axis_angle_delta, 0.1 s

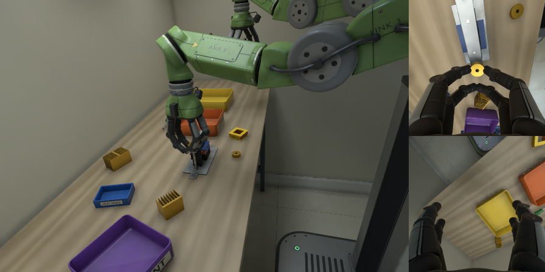R 408 -430 229, 0 0 -100, 55 84 0, 126, tips 18 -74 147, 18 74 147, -18 74 147, -18 -74 147. L 462 111 94, 1 7 -100, -98 17 0, 18, tips 18 17 146, 18 -17 146, -18 -6 142, -18 6 142. Base. Camera 212 621 435, 32 -81 -49, -95 -31 -11

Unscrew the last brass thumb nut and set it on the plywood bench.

right position: 0.0 0.0 0.0; middle: 0.0 0.0 0.0
left position: -0.8 -0.1 0.0; rotation: 0.00 0.00 1.00 28.5; gripper: 0.3; thumb: 0.0 -1.5 -0.7; index: 0.0 2.5 -1.1; middle: 0.0 1.1 -0.5; ring: 0.0 -1.1 -0.6
base: 0.0 0.0 0.0
